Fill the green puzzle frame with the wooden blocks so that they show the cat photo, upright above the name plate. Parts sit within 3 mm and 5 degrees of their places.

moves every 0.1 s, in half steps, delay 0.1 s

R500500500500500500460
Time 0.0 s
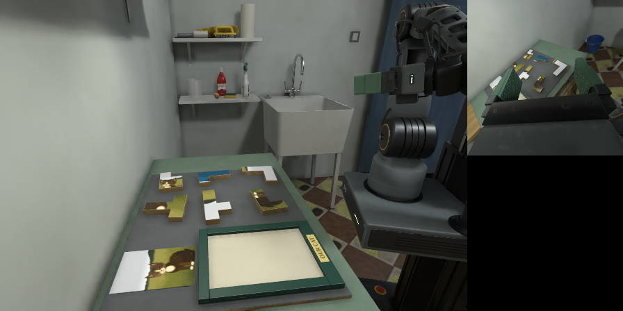C523 R567520394423519561562505578094e622486444

R494510508501504498460
R484526520506512492460
R471544536507518488500
R462560546506524482467
R457570551501528479500
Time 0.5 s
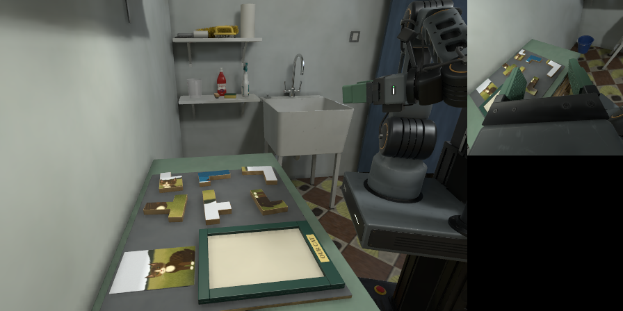C523 R561531403435523572574495568062e625485438

R455576554494528477500
R455576552486528477500
R457572551479528480500
R458570547475526483500
R459568545474524486500
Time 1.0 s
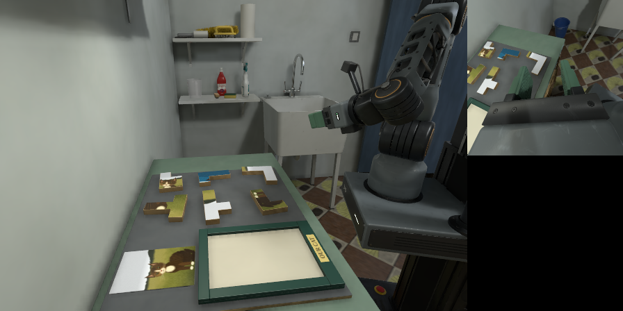C523 R549550416461545581587488548052e623482425

R459568545471524488500
R459568543470526493500
R459568543470526495500
R457568543469524497500
R455570546469524499500
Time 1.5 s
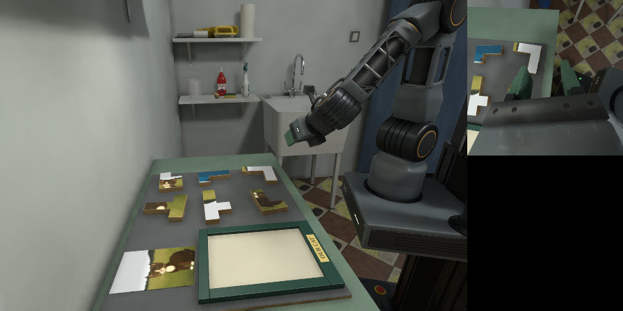C523 R540566427481565573595493531052e611482417

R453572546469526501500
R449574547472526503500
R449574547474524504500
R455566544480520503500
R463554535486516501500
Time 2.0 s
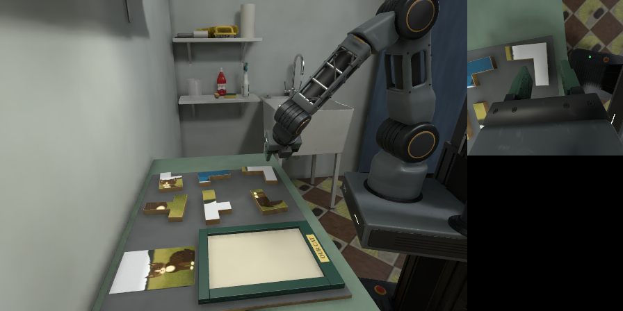C523 R528585439495581559599499510052e591486416

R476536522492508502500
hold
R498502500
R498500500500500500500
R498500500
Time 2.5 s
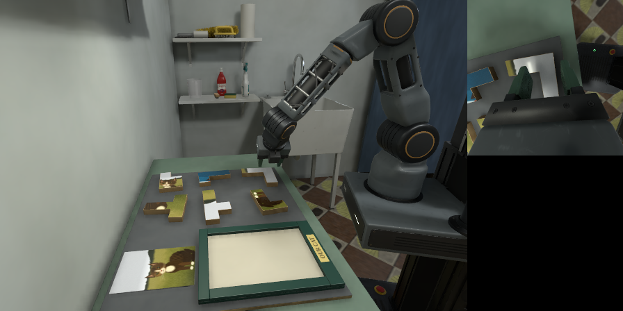C523 R525590442497583556600500506052e586488417

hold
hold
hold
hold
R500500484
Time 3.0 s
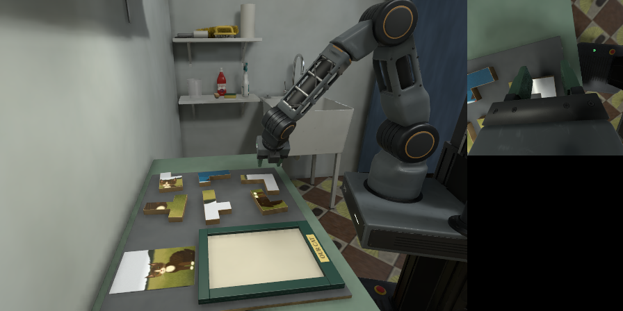C523 R524590442497583556600499506052e586488417

R500502465
R500502449
R498502441
R499502445
R499504453498500500500
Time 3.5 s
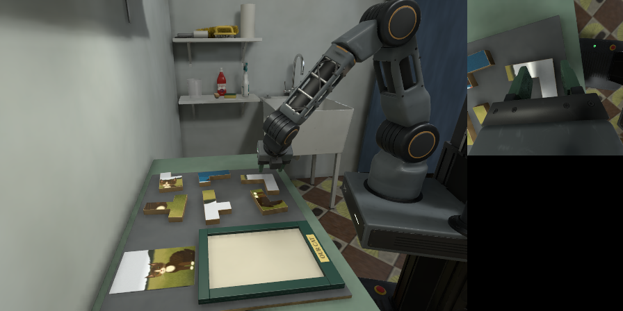C523 R524590429497583556600500506052e585489413

R500502473
hold
hold
hold
R498512511
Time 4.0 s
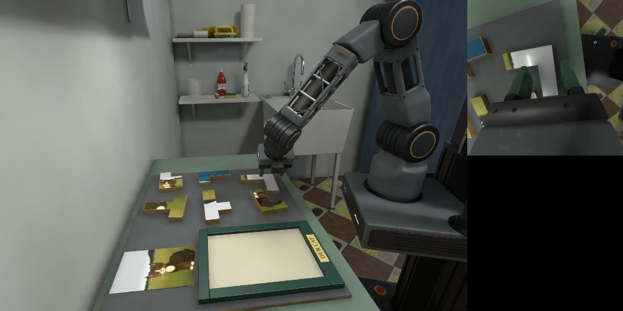C523 R524591426497583556600500506052e585489412

R499524521
R499534521
R498534511
R499524504
R500512502
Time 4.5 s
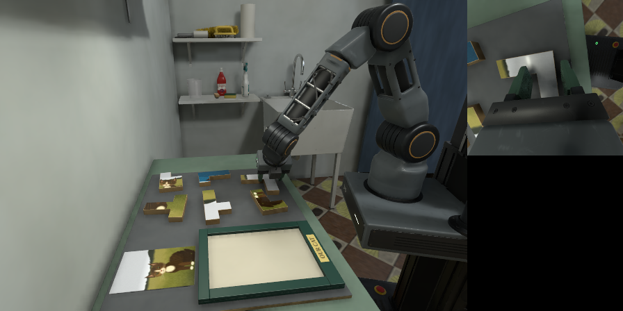C523 R524598429497583556600500506052e580492412

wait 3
R500500500500500500460
R500500500500500500460
R500500500500500500460
hold
R500500500500500500460
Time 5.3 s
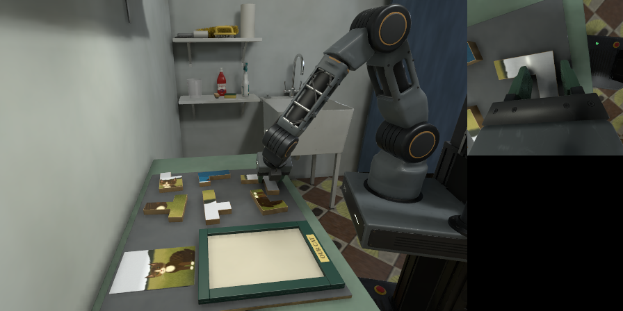C523 R524598429497583556600500506044e580492412

R500500500500500500461
hold
hold
R500490500
R500470500
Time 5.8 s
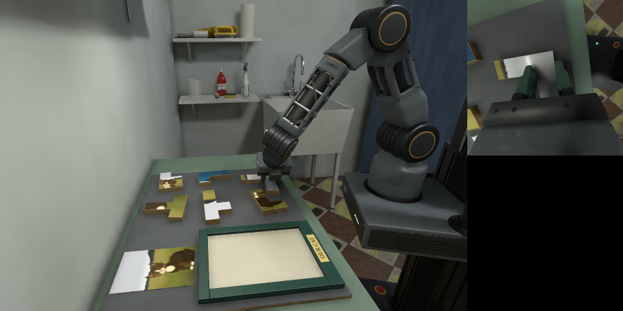C523 R524597429497583556600500506034e580492412

R499450494500506500500
R496440482500520500500
R491450469500532498500
R486470458500538498500
R483486453500540500500
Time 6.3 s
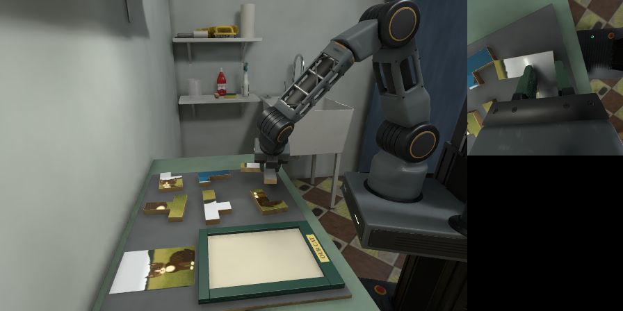C523 R522586424508583555599499486034e582490411

R484494450500540500500
R485498454500538500500
R486502456500538500500
R488502458500540500500
R488500458500538500500
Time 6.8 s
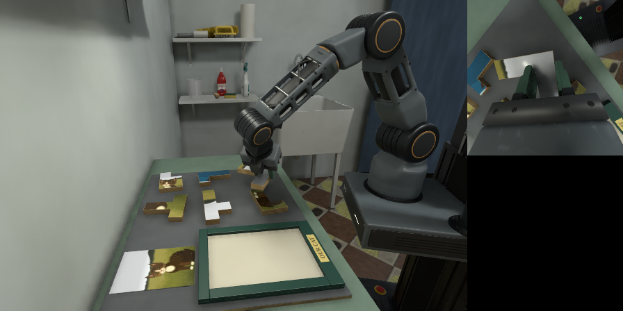C523 R518585410529583548586500449034e573497407

R486500460500538500500
R487500462498538500500
R489500463498540500500
R489500463500540500500
R489500462500540498500
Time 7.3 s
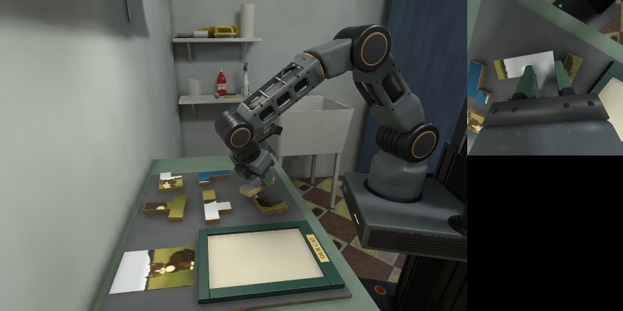C523 R515585400544583535563500422034e566503404

R487500462500538498500
R487500464500538500500
R489500463500538500500
R489500463498540500500
R487500464498540500500
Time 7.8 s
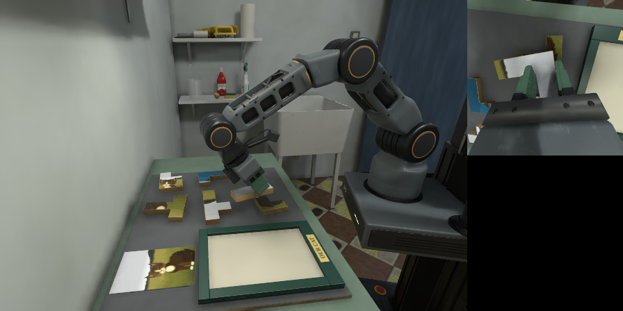C523 R512585391553582519535499406034e560509403

R487500464500538500500
R487500464500538500500
R487500464500538500500
R487500464500540500500
R487500464500540500500
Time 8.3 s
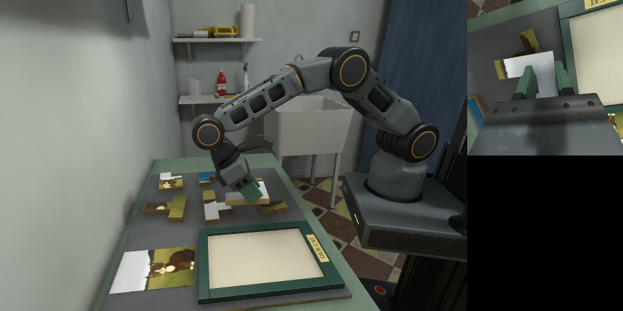C523 R509585381557582500500500400034e557513403

R485500464500538500500
R485498464498538500500
R485498462498540500500
R485500462500540500500
R485500462500538500500
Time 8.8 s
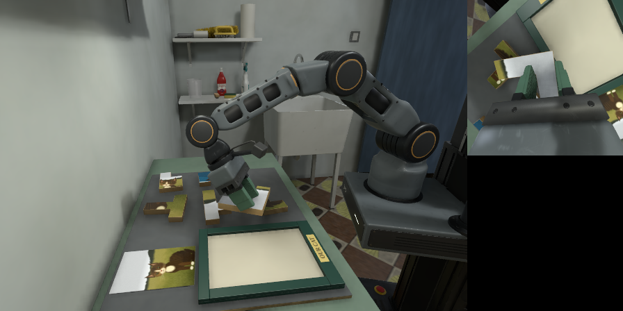C523 R505585371553582480465500406034e555515403

R485500462500538500500
R483498463500540500500
R483500461500540500500
R483500461500538500500
R483498461500538500500
